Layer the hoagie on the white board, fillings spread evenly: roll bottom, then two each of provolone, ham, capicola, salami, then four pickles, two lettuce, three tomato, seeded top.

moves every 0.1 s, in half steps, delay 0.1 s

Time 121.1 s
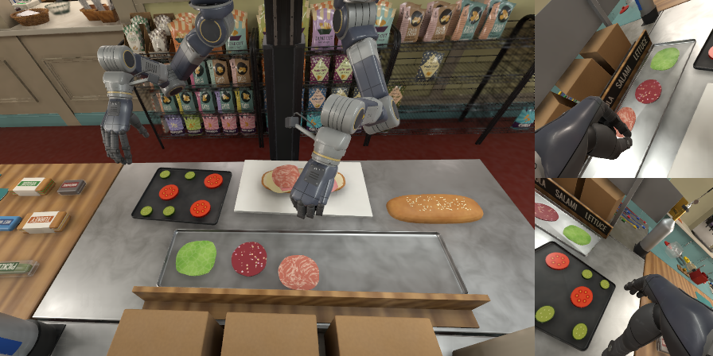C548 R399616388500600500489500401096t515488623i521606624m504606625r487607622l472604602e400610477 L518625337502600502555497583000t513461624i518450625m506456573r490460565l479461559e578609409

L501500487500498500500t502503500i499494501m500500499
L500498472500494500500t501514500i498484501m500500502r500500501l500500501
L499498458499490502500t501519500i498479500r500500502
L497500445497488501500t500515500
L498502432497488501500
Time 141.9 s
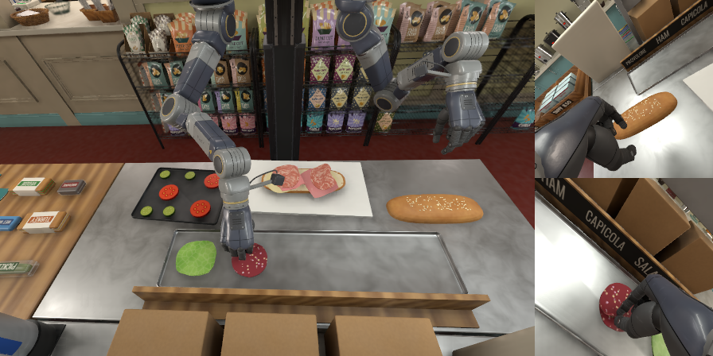C548 R484650323500600502508502400000t515537625i517550625m507543574r490540566l479539559e431603409 L614616382499600500494500600017t515476624i515431625m506457574r490460566l479461560e605622458

R497476501m500500497r500500497l501501497
R499460502500498500500m500500497r500500497l501501497
R502442504500488500500t502511496m500500497r500500497
R505432507500474500500i501490496m500500497r500500497l500500498e483470490
R513430514500468500500m500500497r500500497l500500498e481468489
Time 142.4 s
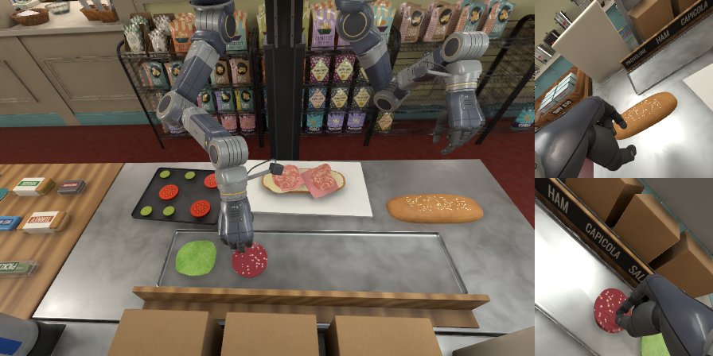C548 R484638324499600502517502402000t514539624i517549625m507543569r490540560l479540555e429598408 L614616382499600500494500600017t515476624i515431625m506457574r490460566l479461560e605622458

R525436521500468500500m500500497l500500498e490474490
R538446531501468498500t502511497i501492497m500500497r500501498l500501498e496482491
R545456538501468498500m500500497
R546470540500468500500t502505499i500498499m500501498r500501499l500501499
R542482536500470500500t502503499i501500500m500501502r500501501l500500502
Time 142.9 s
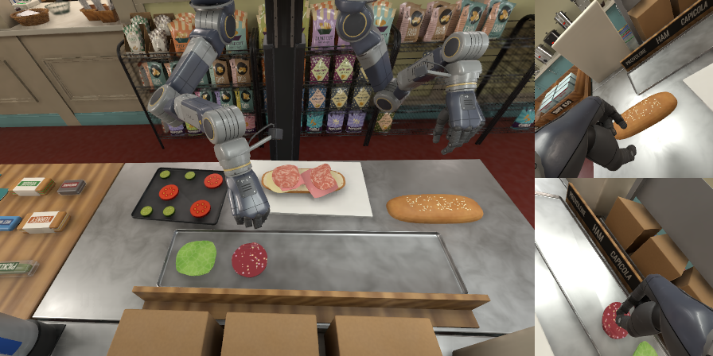C548 R494625332499600502546502411000t513539625i517549625m507544564r490541558l478541552e427594406 L614616382499600500494500600017t515476624i515431625m506457574r490460566l479461560e606622458

R525492521500482500500t502504498i501499499m500500504r500500503l501499503
R508496509t502505498i501497499
hold
R499500502
R496500500t501504499
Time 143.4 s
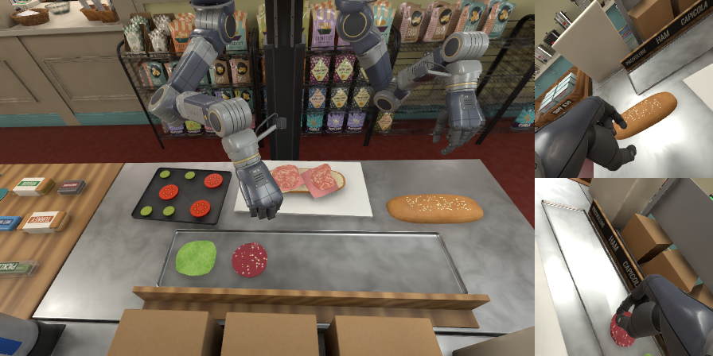C548 R498624334499600501553502415000t514540624i518551625m507544568r490541560l479540555e428594405 L614616382499600500494500600017t515476624i515431625m506457574r490460566l479461560e606622458

R488500493500506500500t501503499i500499499m500500502r500500501l500500501
R476500482500514500500t501499500i500503500m500500504r499500503l500499502
R461498468498522499500t501497500i499506501m499500506r499500504l500499504
R450504459498526499500i499506501l500499504
R450530459498526499500r500500502l500500502e495502504
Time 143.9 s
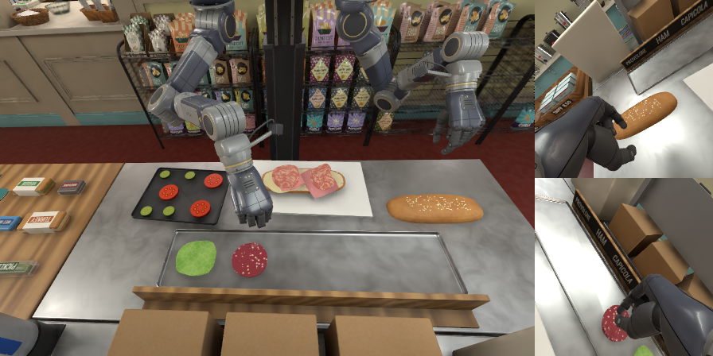C548 R492624329499600501542501409000t515538624i517555626m506543573r490541564l479539558e427593405 L614616382499600500494500600017t515476624i515431625m506457574r490460566l479461560e606622458

R456558465498526499500i499501500r500500502l500500501
R470568480498528499500t500501500
R488562493498528499500
R497544501497522501500
R499528502497516501500
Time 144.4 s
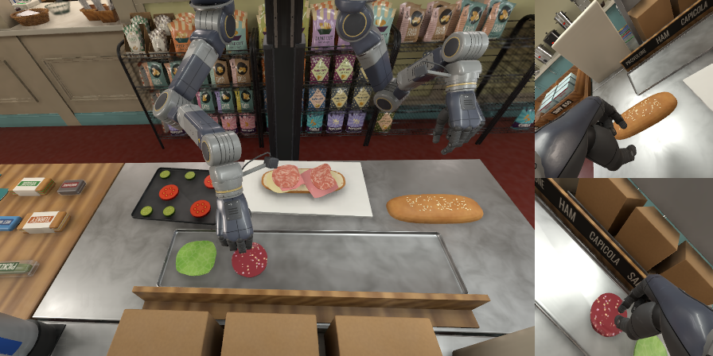C548 R484640322500600500517500401000t515537624i516557626m506544574r490541566l478539560e429599408 L614616382499600500494500600017t515476624i515431625m506457574r490460566l479461560e605622458

R499512502498510499500
hold
R499498502500500500500
hold
Rt499491500
Rt498482501i500499500
Rt498480501
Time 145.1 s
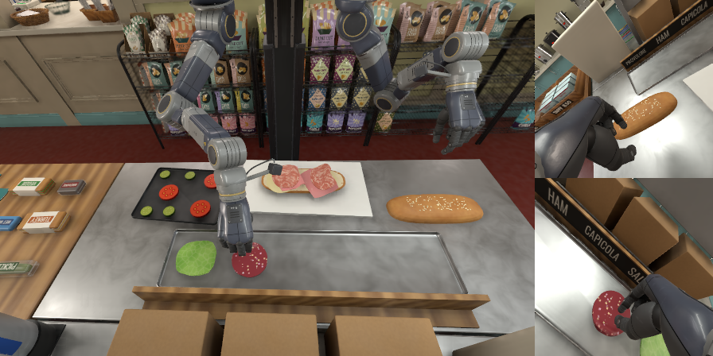C548 R484642322501600500513500401002t514533624i516557626m506544574r490541566l478539560e430600408 L614616382499600500494500600017t515476624i515431625m506457574r490460566l479461560e605622458

Rt498480500
hold
hold
hold
hold
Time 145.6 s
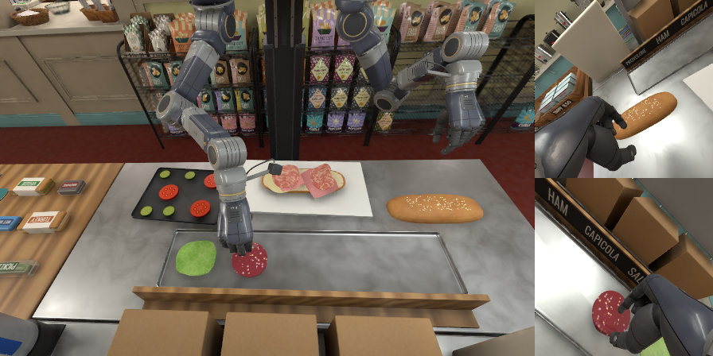C548 R484642322501600500513500401024t512511625i516556626m506544574r490541566l478539560e430600408 L614616382499600500494500600017t515476624i515431625m506457574r490460566l479461560e605622458

hold
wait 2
R498512503
R497528505
R497536505499500502500
R497534505
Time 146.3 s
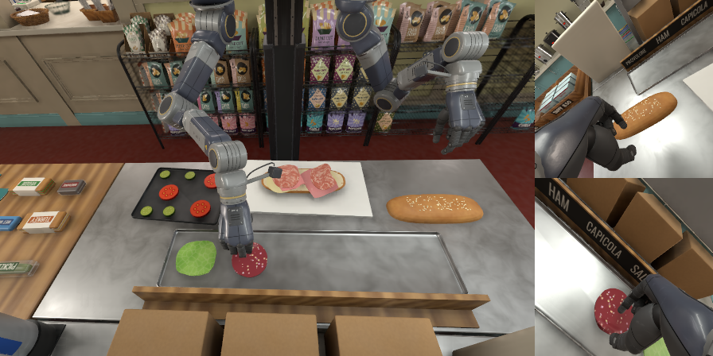C548 R484646322500600500513500401025t512510624i516556626m506544574r490541566l478539560e430601409 L614616382499600500494500600017t515476624i515431625m506457574r490460566l479461560e605622458

R498524503e500504504
R499514502498500499500
R499506502
Ri500501500
hold
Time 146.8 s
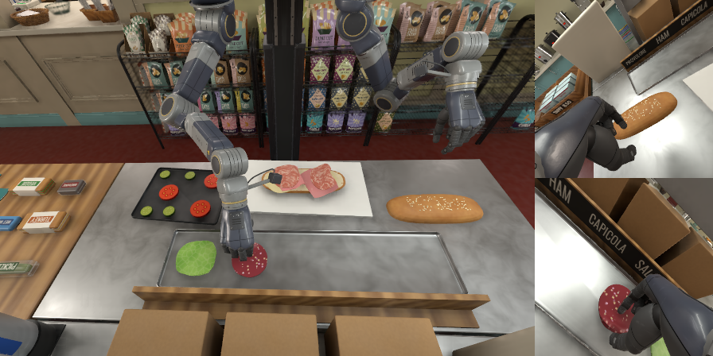C548 R483650322500600498513498401024t512510624i516555626m506544574r490541566l478539560e430603410 L614616382499600500494500600017t515476624i515431625m506457574r490460566l479461560e605622458

hold
Rt502518500
hold
hold
hold
hold
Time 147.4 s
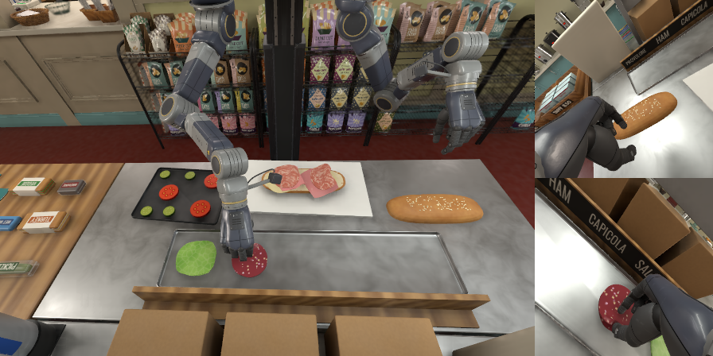C548 R483650322500600498513498401008t514526625i516555625m506544574r490541566l478539560e430603410 L614616382499600500494500600017t515476624i515431625m506457574r490460566l479461560e605622458

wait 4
Rt502516498
hold
Rt502513499
hold
hold
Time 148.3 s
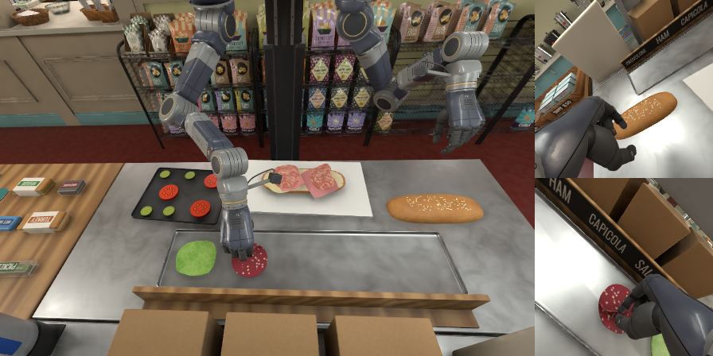C548 R483650322500600498513498401000t515540624i516556626m506544574r490541566l478539560e430603410 L614616382499600500494500600017t515476624i515431625m506457574r490460566l479461560e605622458

hold
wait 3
R499504502504500500500t500504501i501495500
R499504502506500501500
R499504502506500501500t500506500i501494499
R499506502t500503499
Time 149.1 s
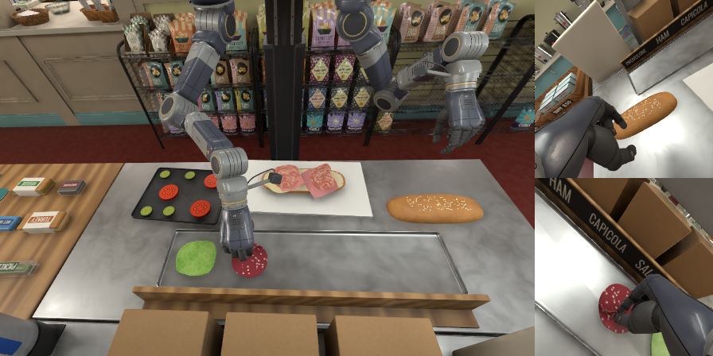C548 R484650323500600501513501401000t515541626i517554626m506544574r490541566l478539560e431602409 L614616382499600500494500600017t515476624i515431625m506457574r490460566l479461560e605622458

Rt500508497i501491497m500500499r500500499l501500499
Rt501513496i502487496m501500497r500500497l501500497
R499502502t501515495i502487495
R497494501m500500497r500500497
R496480502m500500497r500500497l501501497
